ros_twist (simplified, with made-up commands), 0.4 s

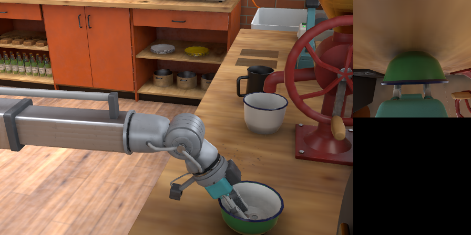R 661 758 22, 36 45 -82, -78 63 0, 25. Camera 1121 357 520, -78 44 -44, 49 87 -1

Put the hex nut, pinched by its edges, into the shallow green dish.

twist: {linear: {x: 0.000, y: 0.000, z: 0.105}, angular: {x: 0.02, y: -0.01, z: 0.00}}
gripper: {position: 0.025}
